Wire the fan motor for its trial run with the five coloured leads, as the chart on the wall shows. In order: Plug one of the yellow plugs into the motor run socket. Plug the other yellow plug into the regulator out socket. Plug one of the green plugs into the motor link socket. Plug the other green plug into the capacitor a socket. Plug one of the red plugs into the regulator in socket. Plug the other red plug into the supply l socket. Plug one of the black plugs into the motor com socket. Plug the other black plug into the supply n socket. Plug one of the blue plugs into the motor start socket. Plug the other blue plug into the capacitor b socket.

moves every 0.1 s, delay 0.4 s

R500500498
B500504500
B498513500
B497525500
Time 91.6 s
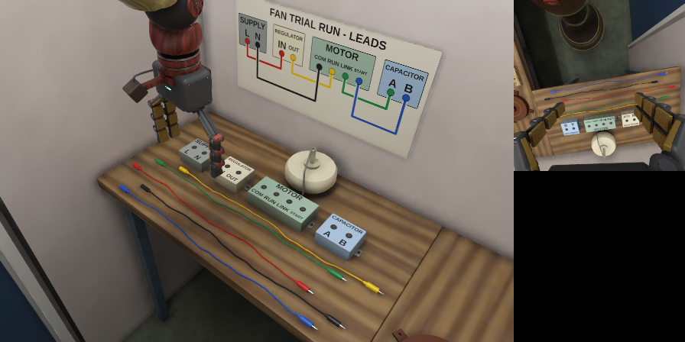C541 R470612393500600500431500572132e430492311

B496536500
B495543500
B494548500
B494548500
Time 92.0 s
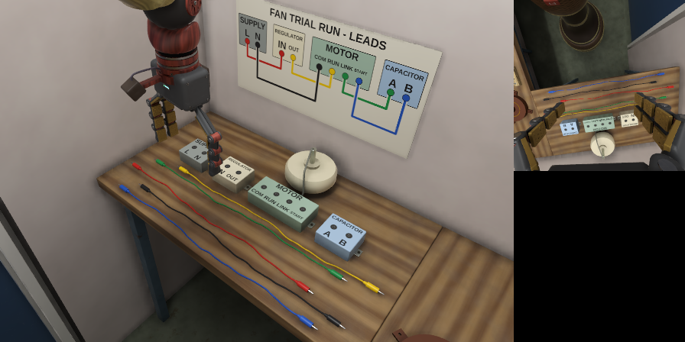C541 R467612395500600500431500572132e426492314

B494545500
B495538501
B496528501
B498515500
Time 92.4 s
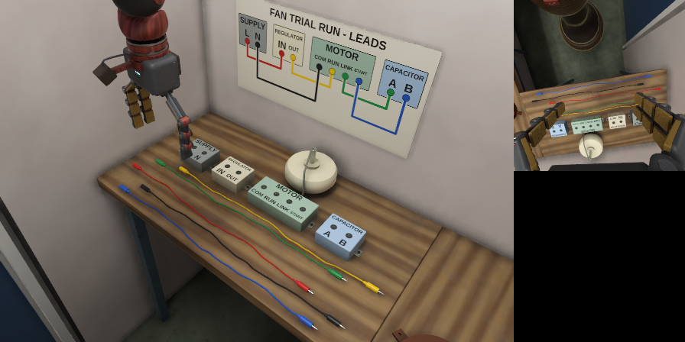C541 R452612408500600500431500572132e412492327

hold
hold
hold
hold
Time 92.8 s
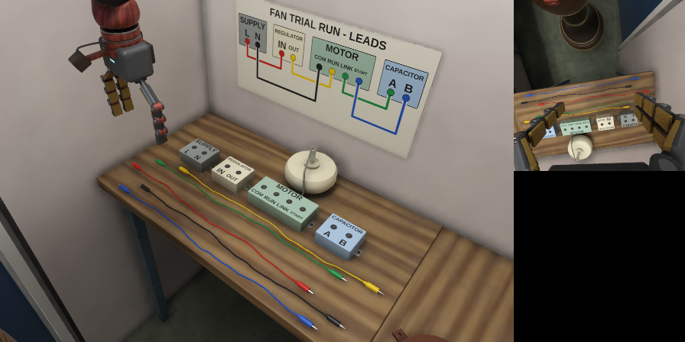C541 R442612416500600499431501572132e402492334

hold
hold
hold
R506503496500502500460
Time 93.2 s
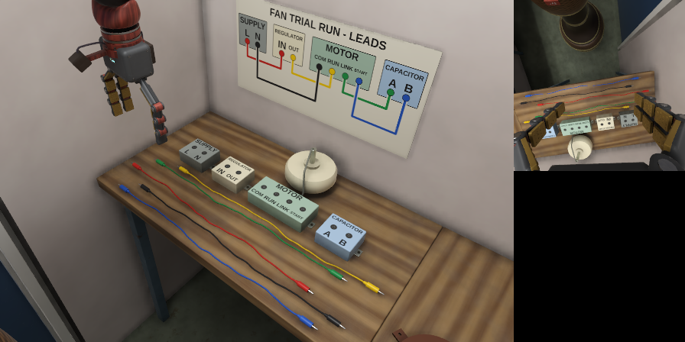C541 R442612415500600500431500572132e402492334

R513506493500505500460
R526512489501509500460
R538517484501512499500
R549521479500515499460
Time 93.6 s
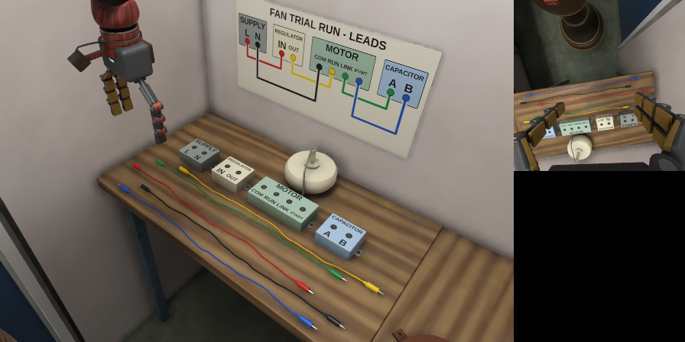C541 R443613415500600500431500573132e402492334

R555522478500517499460
R559523477501518499460
R560522476501518498460
R560521476501518498460
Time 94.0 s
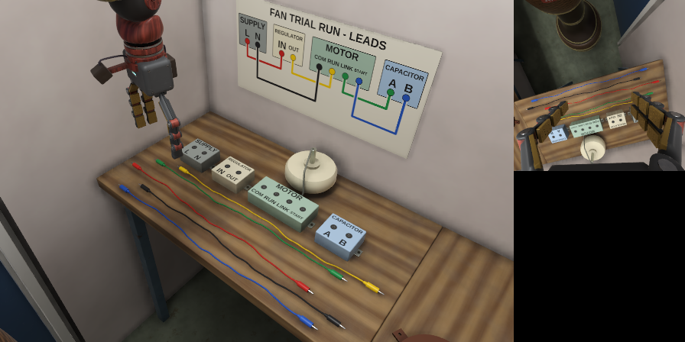C541 R457619410500600500444500583114e410495336

R559520477500518498460
R560521477500517498460
R560521478500517498462
R560521478500517498500
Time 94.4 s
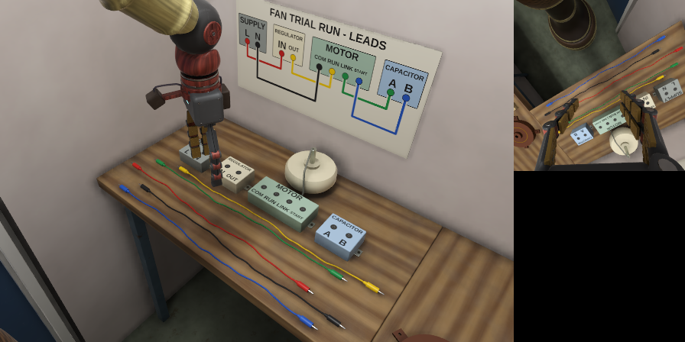C541 R479627403501600501464500593082e420500337

R560521478500518497500
R559523478500518497500
R559525479500518498500
R558527480500519498500
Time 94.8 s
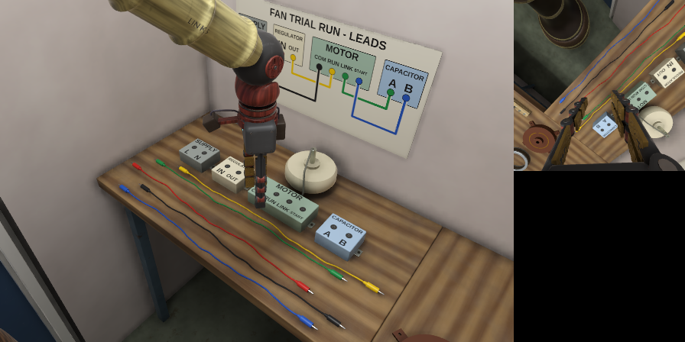C541 R507637393502600500492500600041e438510338

R557529481500520498500
R555532482500521497500
R552536483499522497500
R546539486499522497500
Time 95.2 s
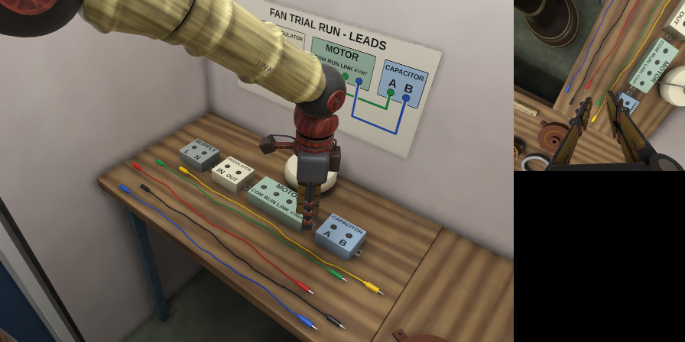C541 R532647385503600499518500598030e454524338

R538540490500521498500
R527536493500517498500
R517528496500511498500
R507517499500506498500
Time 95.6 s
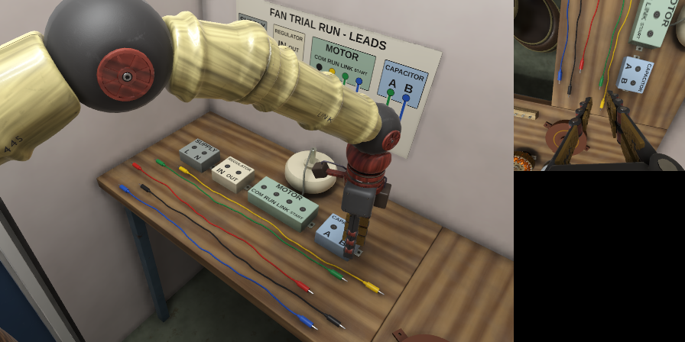C541 R553661378504600497547501588030e469543338

R502508500
R499503501
hold
hold
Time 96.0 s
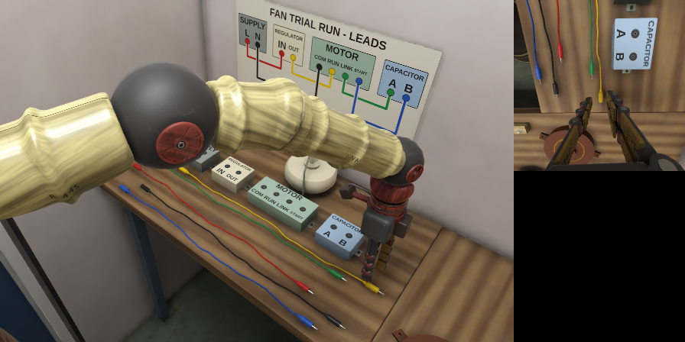C541 R562673376504600496562501578030e476556338

hold
hold
hold
R498500499
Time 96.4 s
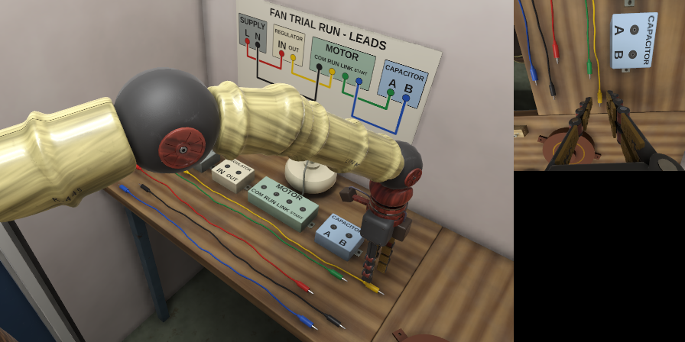C541 R562674377505600496562500578030e476557338

hold
hold
R498500500
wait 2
R499506500500500500492
R499512500
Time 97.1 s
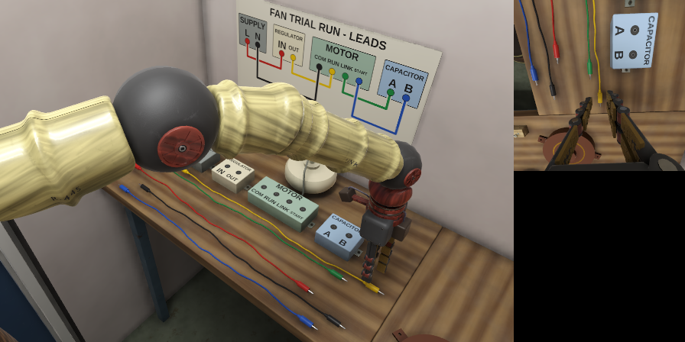C541 R562674376505600496562500578030e475556338

R499520500
R500522500500501499500
R499521500
R499517500
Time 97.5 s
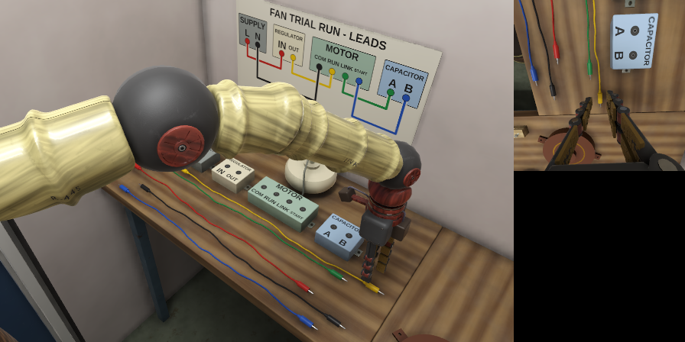C541 R562675377505600496562500578030e476558338

R500511499
R499508499
hold
hold
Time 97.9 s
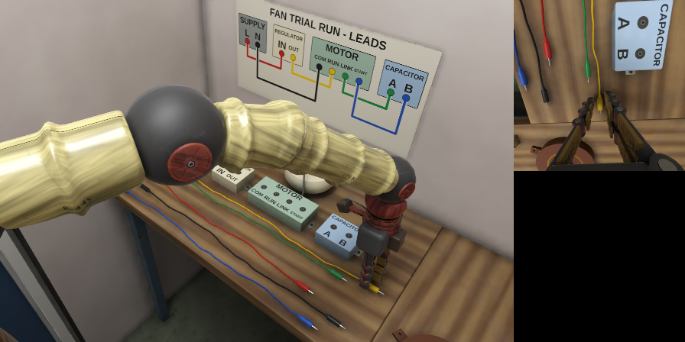C541 R562684377505600496563500578022e477564339

R499502499499500500478
hold
hold
R498502499500500500500
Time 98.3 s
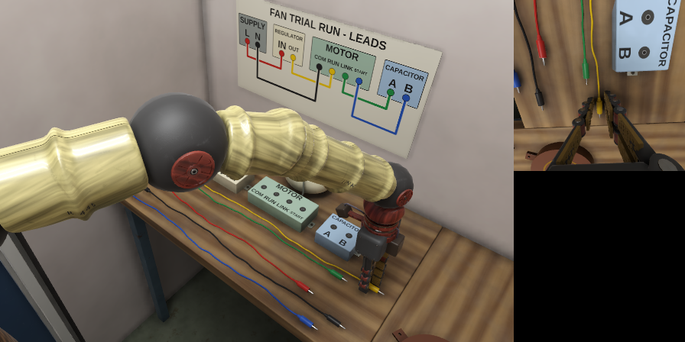C541 R562686377506600496563500578022e477565339

hold
hold
hold
hold
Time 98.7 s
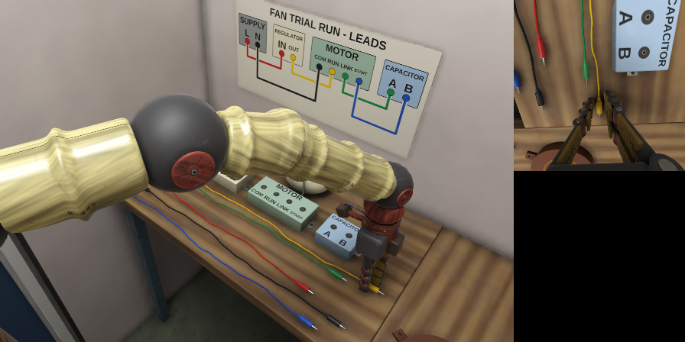C541 R562686377506600496563500578015e477565339

hold
hold
R499499499
R498494499500499499500
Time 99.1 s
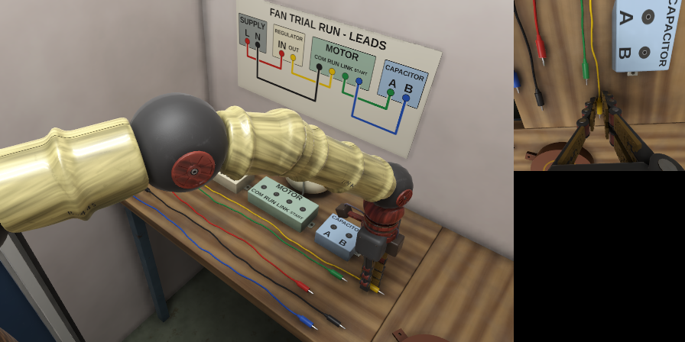C541 R562686377506600496563500578010e477565339

R495484502503497497500
R490472506506494495500
R483462510512491493500
R477457513516488491500
R474459513519488491500
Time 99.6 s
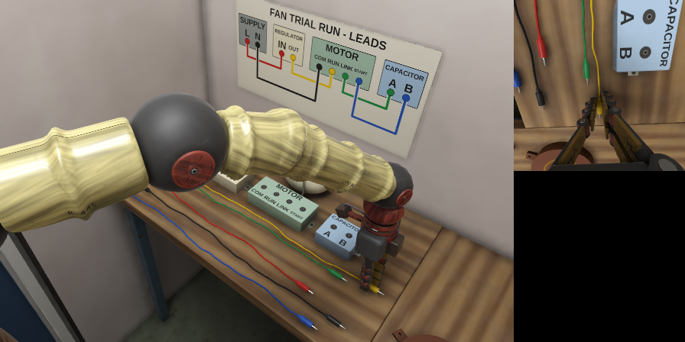C541 R562685377507600496562499578010e476561339

R475465514521489493500
R477471513522491495500
R478475514524493497500
R478478514525494499500
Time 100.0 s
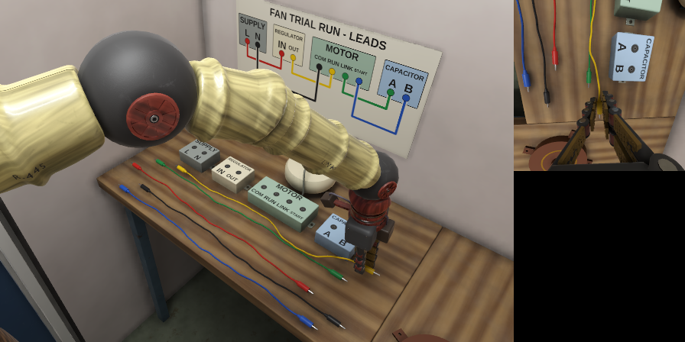C541 R554670381517597515549478584010e466537332

R477480516528495503500
R476479519531496506500
R475481522533498508500
R476482523533501510500
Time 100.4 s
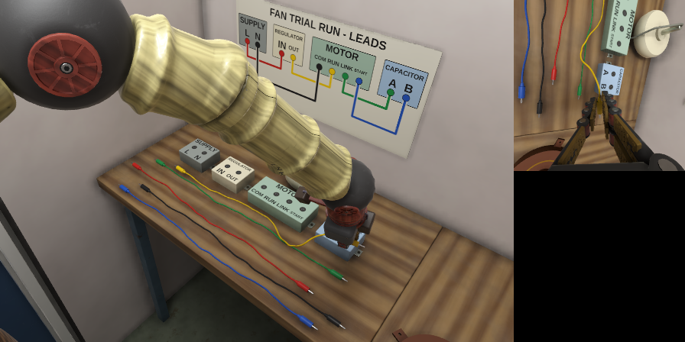C541 R545658387520586547538449578010e459529323

R476486523532504513500
R476489524531506516500
R476492526529508518500
R477494527527510520500
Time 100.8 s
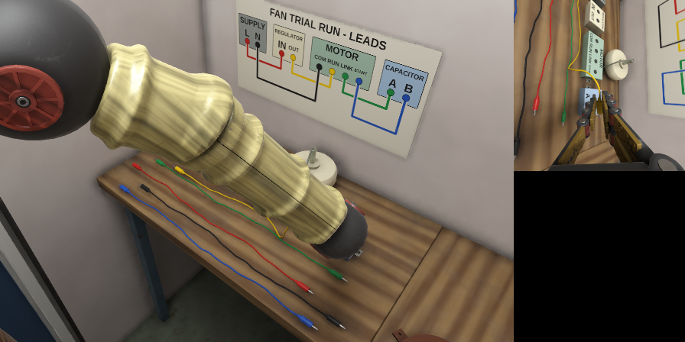C541 R535650394511561578541426553010e458534317

R477498528523512522500
R478502530520512525500
R479508533516510527500
R481514535513508529500
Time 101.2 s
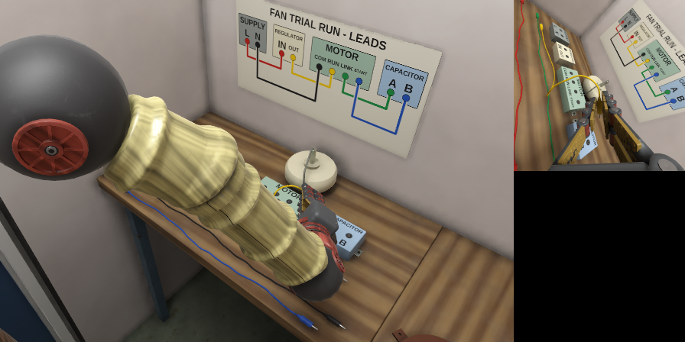C541 R525645404509528596563424516010e461543319

R484522536510507530500
R487530537508505530500
R491535533506504526500
R495536527505503520500
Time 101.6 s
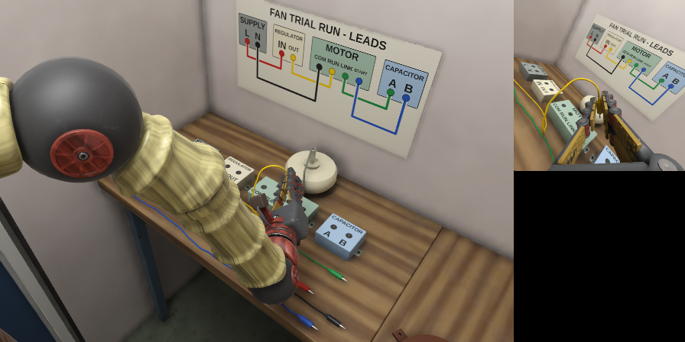C541 R517647417518509598586451488010e459551329

R498530517503503512500
R499523508501502506500
R499514502
R499509500500500501500
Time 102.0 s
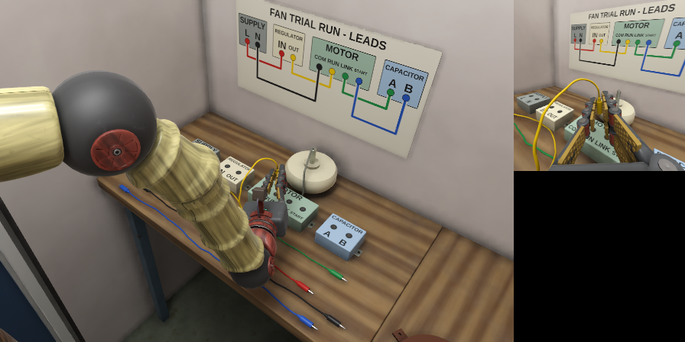C541 R512660431521507597597490479010e460563341

hold
hold
R500501499
hold
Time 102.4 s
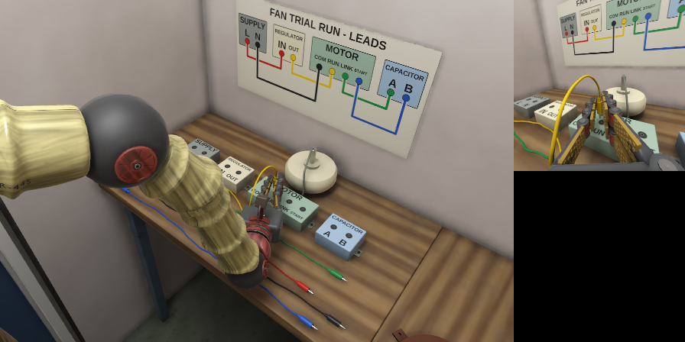C541 R512668435523507597597498477010e460569344

Re492505495
Re492504495
hold
hold
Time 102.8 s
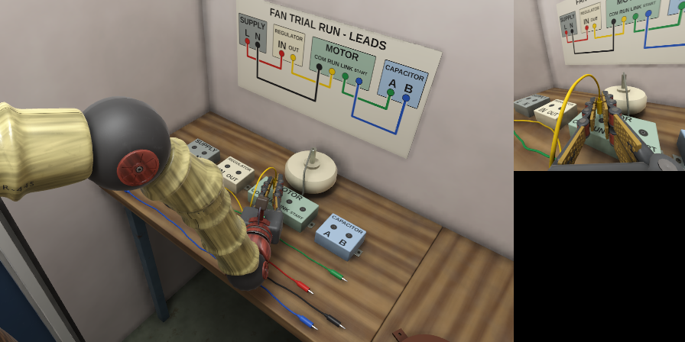C541 R512669435523507597597499477010e460569344

hold
hold
R501500500
R503501501
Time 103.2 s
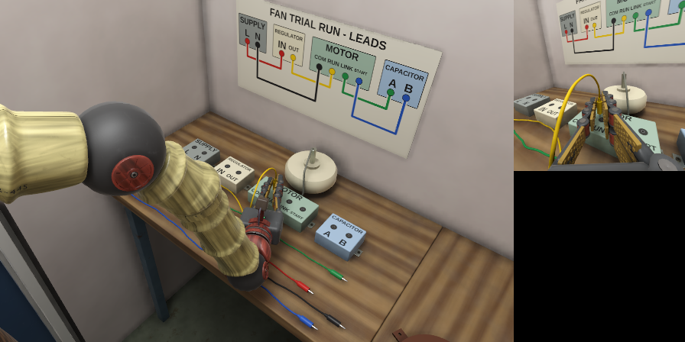C541 R512669435523507597597499477010e459570343

R503503501
R501504500
R500504499
R500504499
R500504500
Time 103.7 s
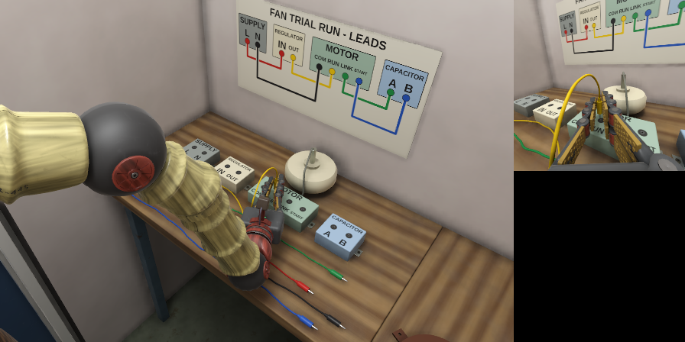C541 R513669435523507597597499477010e459571343

R499504500
R499504499
R499505499
hold
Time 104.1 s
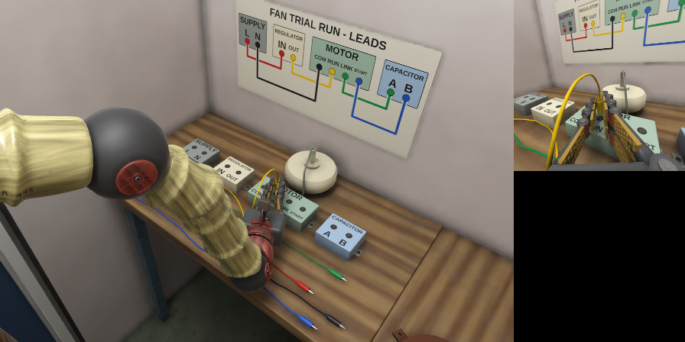C541 R513671435523507597597499477010e460573343

R499503499
hold
hold
R499505499499500500500
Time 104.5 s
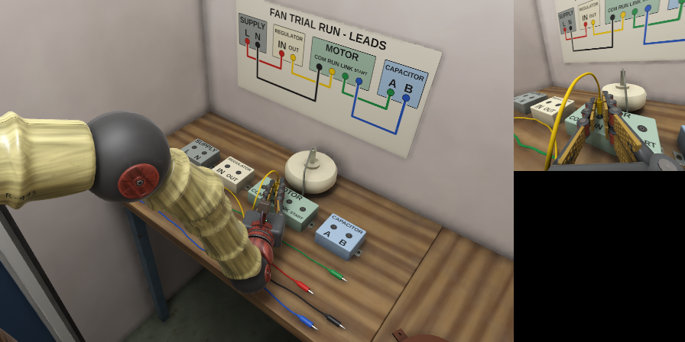C541 R513672435523507597597499477010e460574343

R499509499
R498512498498500500500
R498515498
R498516498497501501500
R498516498
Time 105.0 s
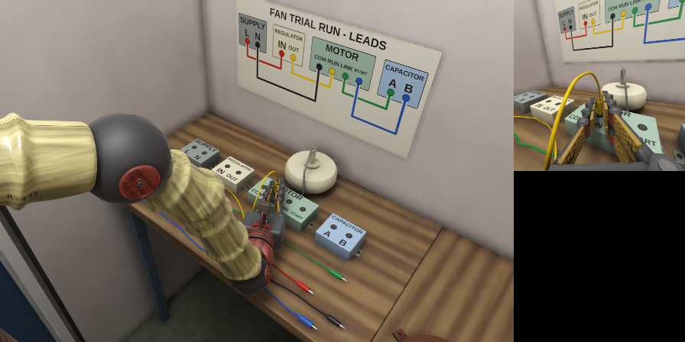C541 R513673435523507597597498478010e460575343

R498517498
hold
hold
R498509498497500501500
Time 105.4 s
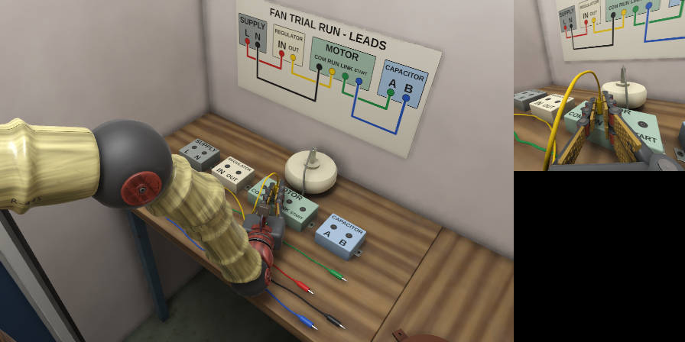C541 R513674435523506597597498477010e460577343

R498504499498500501500
R499501499
R499499499499501501500
R499498499
R499498499500500500500
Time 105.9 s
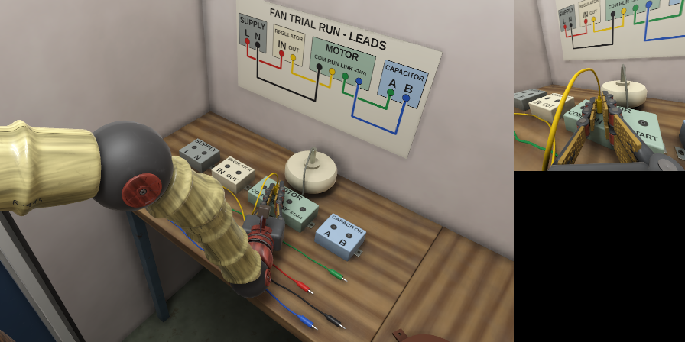C541 R513675435523506597597498478010e460577343

hold
hold
R499500499500500500500
hold
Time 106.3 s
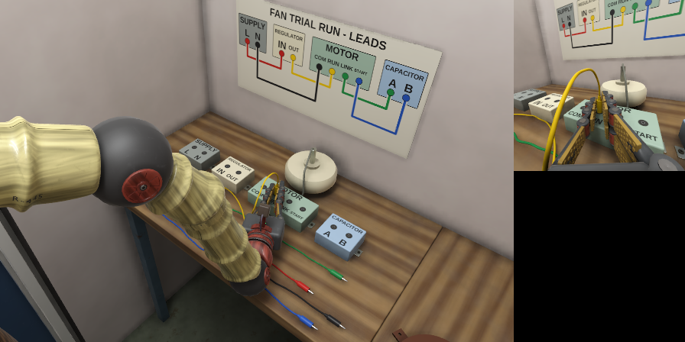C541 R513675435523508597597499477010e460575344

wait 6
R499500499500500500512
hold
hold
hold
hold
hold
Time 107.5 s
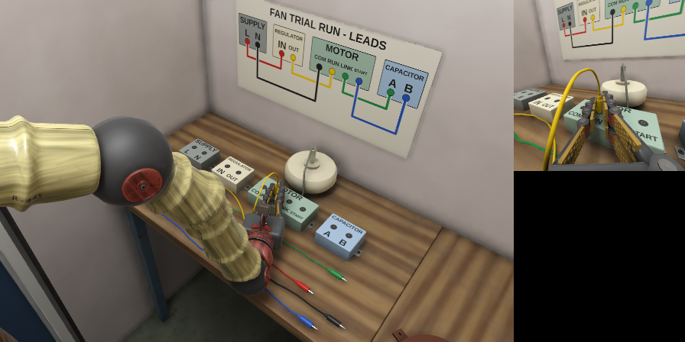C541 R513675435523508597597498477010e460575344

hold
R499499498
R498498495501500500500
R496497487
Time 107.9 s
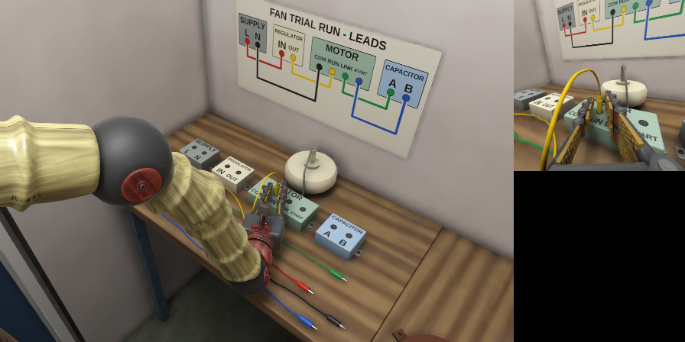C541 R513675435523508597597498477022e460575344

R494497478
R492492469
R490487461500499499507
R488478459498498495500
R488469461494496490500
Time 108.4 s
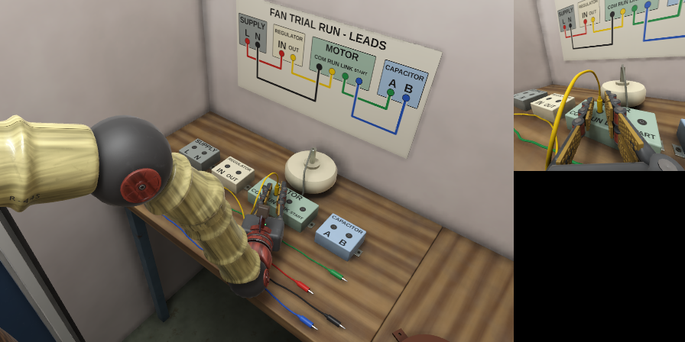C541 R512674432523507597597499477022e460574341

R488460472490492482500
R487456483486487475500
R485457495484484470500
R483459502483481467500
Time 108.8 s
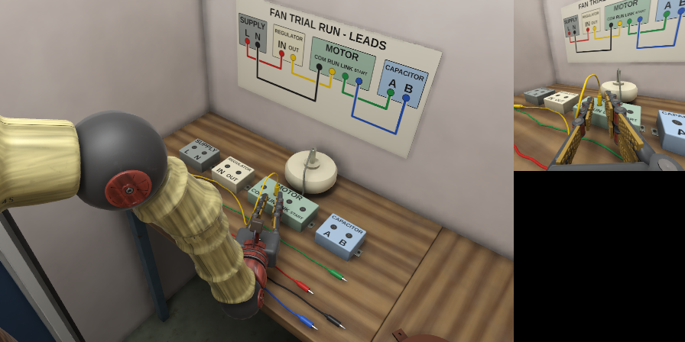C541 R508667416522508597597494478023e460561331

R479465507484479467500
R478470510485477467500
R475476513486475467500
R473480516487473468500
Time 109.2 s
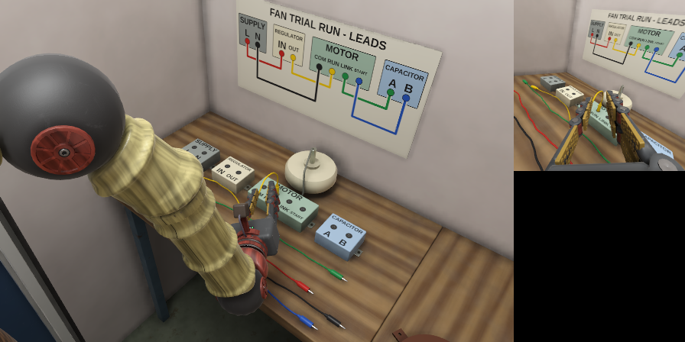C541 R503650410511521597590457499029e452540323

R472485518489472469500
R471489519490471470500
R471494520491470471500
R472495522493469472500
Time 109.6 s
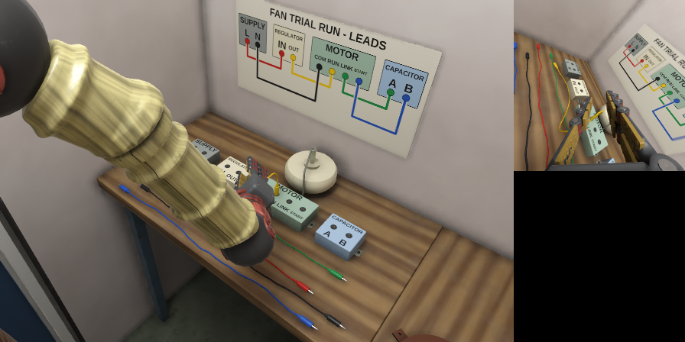C541 R493638415495539592555425536029e441526323

R472500523494468473500
R472503524495468474500
R473505525496467474500
R474507526496466475500
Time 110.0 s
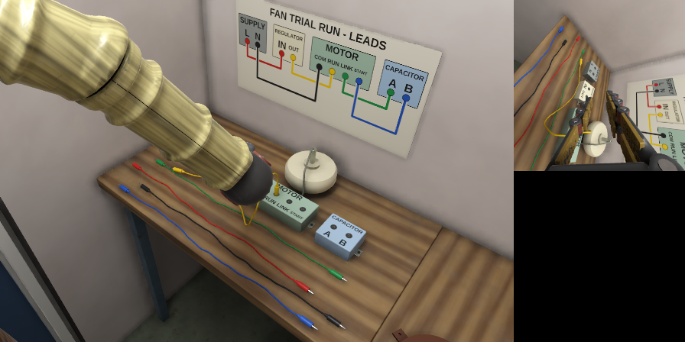C541 R481634423480557580500419558029e434520328

R475510526496466476500
R477513527497465478500
R478515528498464479500
R479517528498464479500
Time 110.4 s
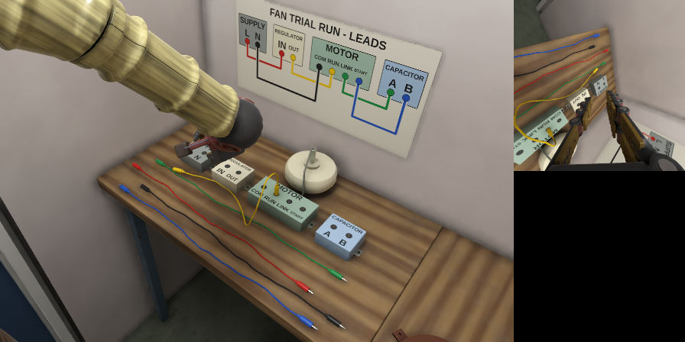C541 R470636433470571563445433549029e430520337

R479519528498464480500
R480521528498463481500
R482524528498463482500
R484526527498462482500
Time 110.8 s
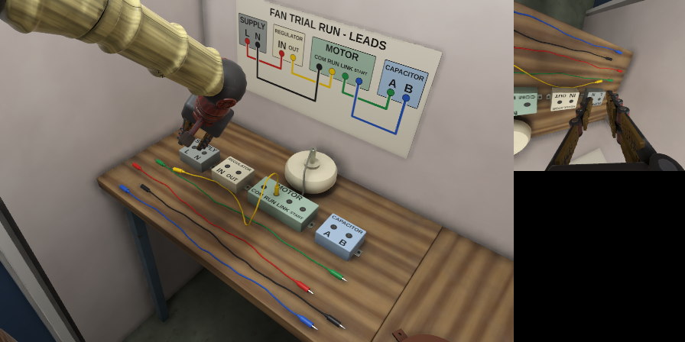C541 R460641445468584544410458513029e428525350

R485528526498462483500
R486530525497462484500
R488533522496463485500
R491534519496466487500
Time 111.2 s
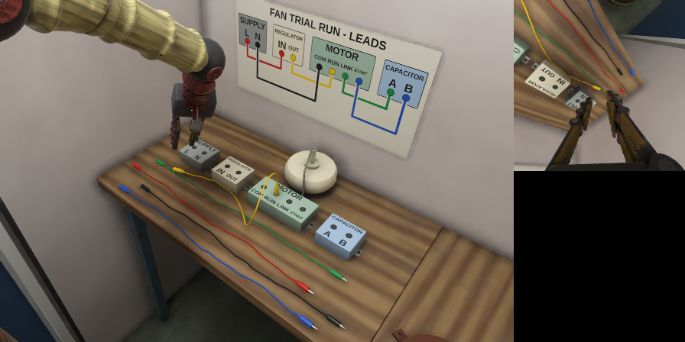C541 R453649455472592527407481470029e425532361

R493531514497472490500
R496526509498480493500
R498518504500489495500
R499511501
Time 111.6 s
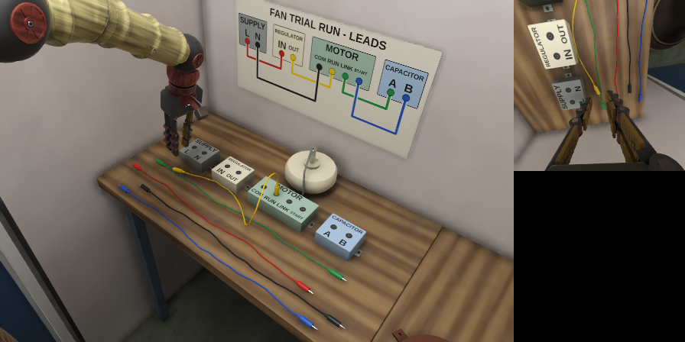C541 R447663467486599508439498421029e419549378

hold
R500501499500500500500
hold
hold
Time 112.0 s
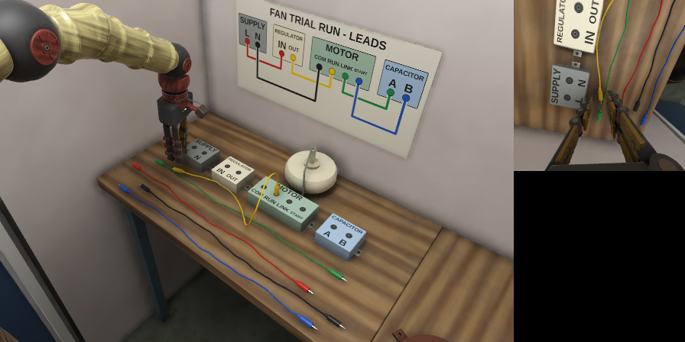C541 R446673471494600502461500408029e417556383

hold
hold
R500500498
R501500497
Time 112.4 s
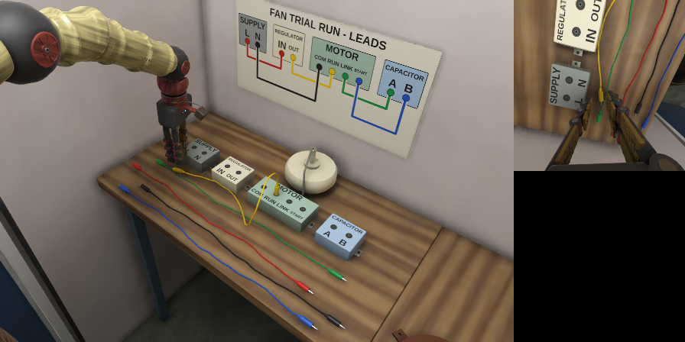C541 R445674471494600503461500408029e417556383

hold
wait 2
R500500497503500499487
R499500494506500497500
R499499490509499494500
